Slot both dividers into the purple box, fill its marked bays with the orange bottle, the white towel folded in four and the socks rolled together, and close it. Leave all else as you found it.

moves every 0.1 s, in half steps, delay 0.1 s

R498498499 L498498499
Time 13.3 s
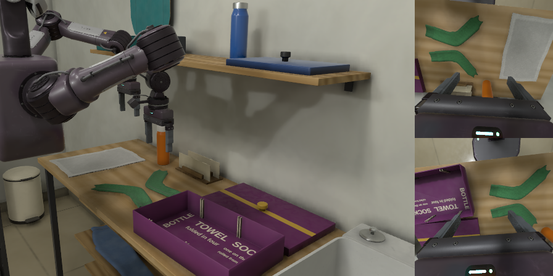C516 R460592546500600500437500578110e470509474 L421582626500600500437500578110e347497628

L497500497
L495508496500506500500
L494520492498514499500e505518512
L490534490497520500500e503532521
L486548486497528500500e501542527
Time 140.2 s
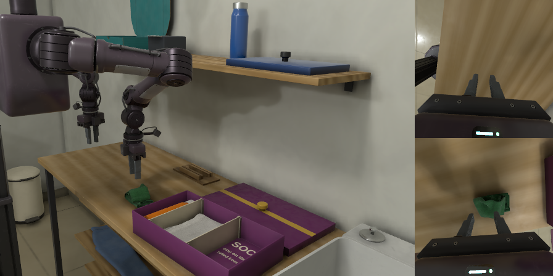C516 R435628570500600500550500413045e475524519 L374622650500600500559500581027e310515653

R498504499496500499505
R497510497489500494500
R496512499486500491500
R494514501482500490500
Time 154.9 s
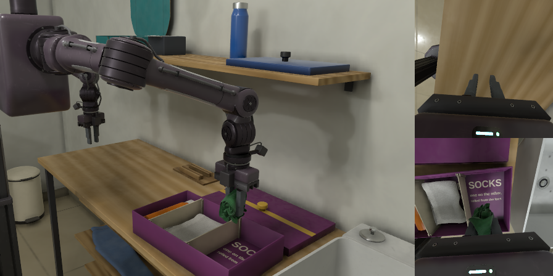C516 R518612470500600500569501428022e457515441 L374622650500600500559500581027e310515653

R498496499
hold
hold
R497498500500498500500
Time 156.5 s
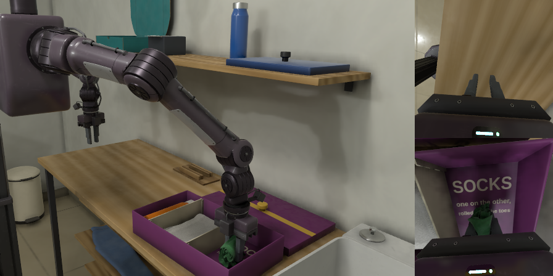C516 R518645469500600500570500428022e467521453 L374622650500600500559500581027e310515653

hold
R498498499
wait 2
R497498500500500500540
R497498500500500500540
R498498499500500500540
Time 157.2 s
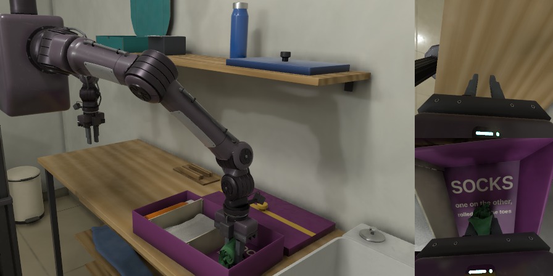C516 R518646469500600500569501428022e467522454 L374622650500600500559500581027e310515653

R498498499500500500540
R497498500500500500540
R497498500498500499537
hold
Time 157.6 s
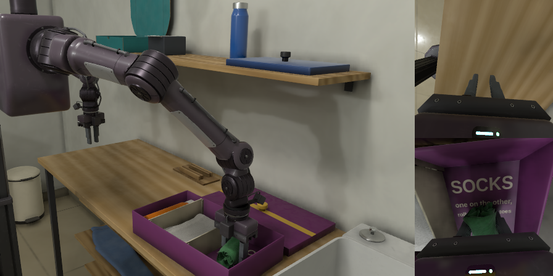C516 R518646469499600500569501428054e467522454 L374622650500600500559500581027e310515653

hold
hold
hold
hold
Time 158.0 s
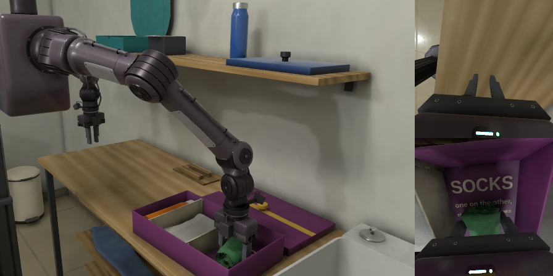C516 R518646469500600500569500428070e467522454 L374622650500600500559500581027e310515653

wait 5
R497494500
R497482500
R498466499
R498450499
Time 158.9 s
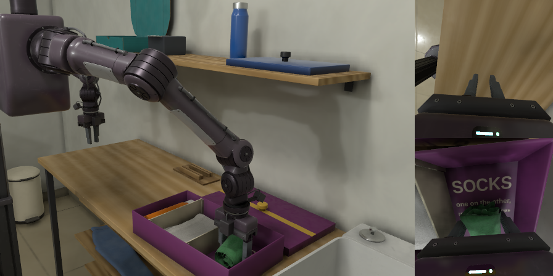C516 R518644469500600500569500428070e467522453 L374622650500600500559500581027e310515653

R497436500
R498416506503500500500
R502404517
R509424552504502495500
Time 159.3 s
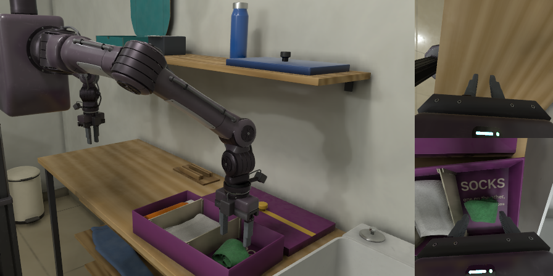C516 R518628470500600501569500428070e462517446 L374622650500600500559500581027e310515653

R516454588506504492500
R522478609508504491500
R525492614509504489500
R522498614510504490500
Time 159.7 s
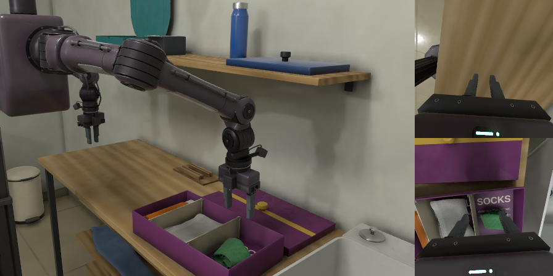C516 R523619489507600506567500426070e462516447 L374622650500600500559500581027e310515653

R521498610510504490500e536498551
R518498601509504489500
R517494589509504489500
R511498566506504492500
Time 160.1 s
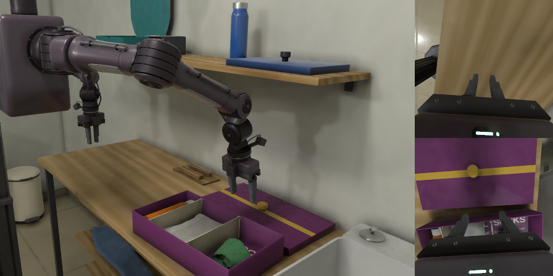C516 R528619513514598512565500424070e469516457 L374622650500600500559500581027e310515653

R507498542504502495500
R505498519
hold
R497498497
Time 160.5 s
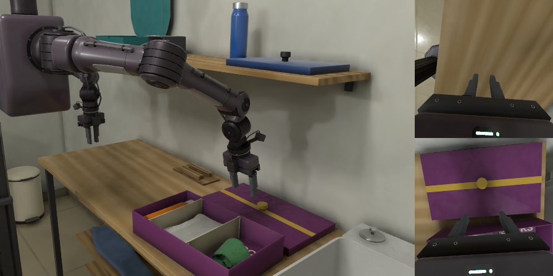C516 R530619521517597514564500423070e472517462 L374622650500600500559500581027e310515653

hold
R500498500501500498490
R510506510504500495500
R520516519506500492500
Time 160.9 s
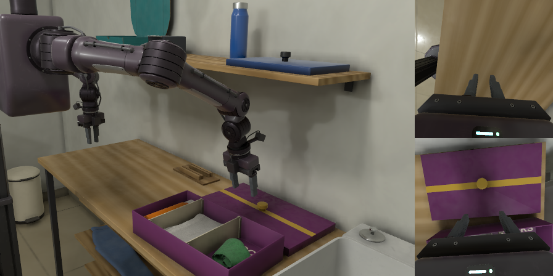C516 R530619521518597515564500423070e472517462 L374622650500600500559500581027e310515653

R534528531510500488500
R547538544515500481500
R551548548517500480500
R551552545515500481500
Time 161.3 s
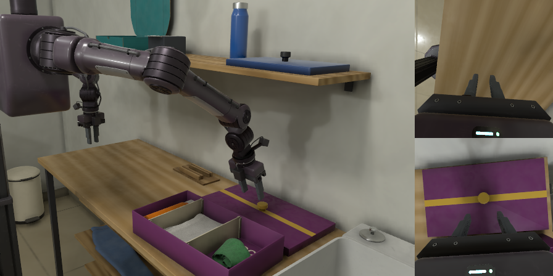C516 R539627529528593524564500423060e474520466 L374622650500600500559500581027e310515653

R539550535510500488500
R522544523505500494500
R513536513
R508528506
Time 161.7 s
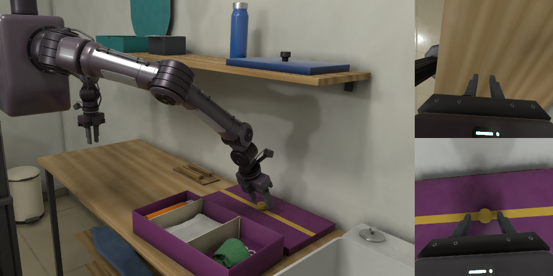C516 R547638536534589529564500423060e476528476 L374622650500600500559500581027e310515653

R503514503
hold
R498498499
hold
hold
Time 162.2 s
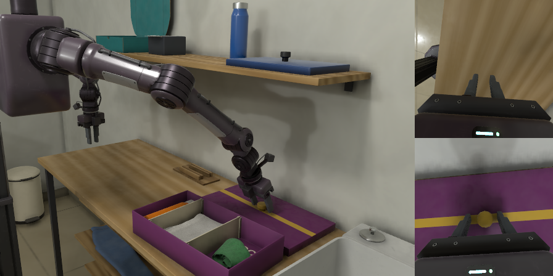C516 R548641537534589529564500423060e476531480 L374622650500600500559500581027e309515653

hold
R497498500
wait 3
R496498499500500500460
R498498499500500500460
R498498499501500498460
hold
R497498497500500500460
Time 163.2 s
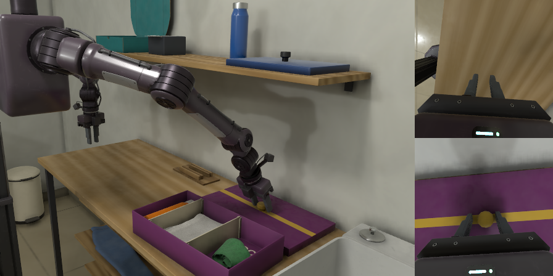C516 R547641537535589530564500423045e476531480 L374622650500600500559500581027e310515653

R497496500500500500462
hold
hold
R497486497
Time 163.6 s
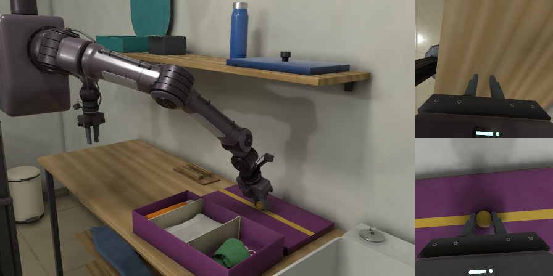C516 R547641537535589529564500423035e476531479 L374622650500600500559500581027e310515653

R495468496
R494440495
R491412492e499452463
R481400482e492446450
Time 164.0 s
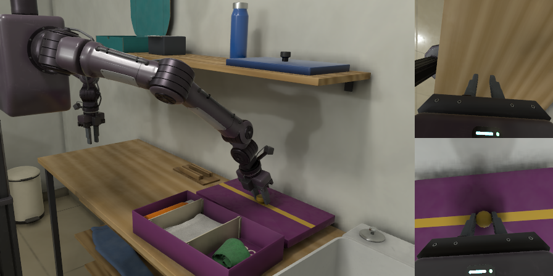C516 R547632536535589529564500423035e476527475 L374622650500600500559500581027e309515653

R463402467499498502500
R444426446499496504500
R425464428499496504500
R412490417499496504500
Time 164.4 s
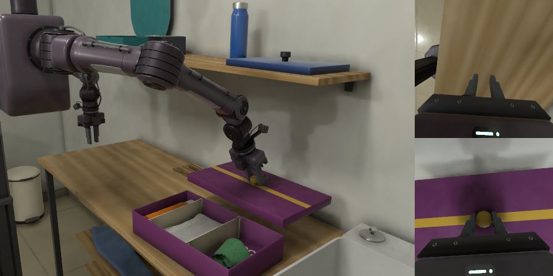C516 R538614527533590529565501424035e471517459 L374622650500600500559500581027e310515653

R409498415499496504500
R408500414501496506500
R408502416501496506500
R413502420499496504500e420494439
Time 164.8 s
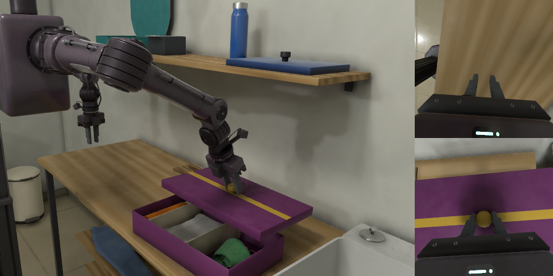C516 R518614509529591530567503426035e456515440 L374622650500600500559500581027e310515653

R420502427497496503500e421494448
R434504438e435494462
R453506456e458492476
R472508474e476496488
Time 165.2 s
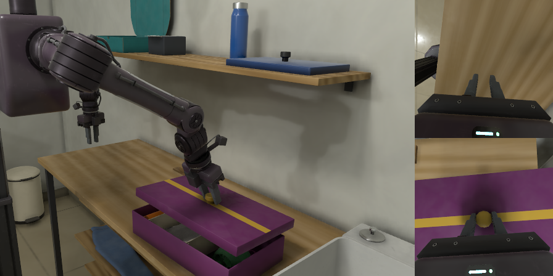C516 R502615494527592530569503428035e438513428 L374622650500600500559500581027e310515653

R489502491502500501500e493500496
Re500502500
R498498499500500500500
hold
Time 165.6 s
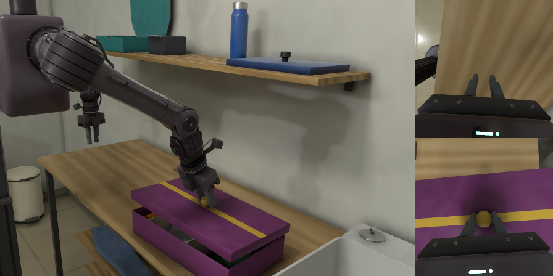C516 R500616492526592530569504428035e435513426 L374622650500600500559500581027e310515653

R497500500
R497504500
R497506500
R500508500
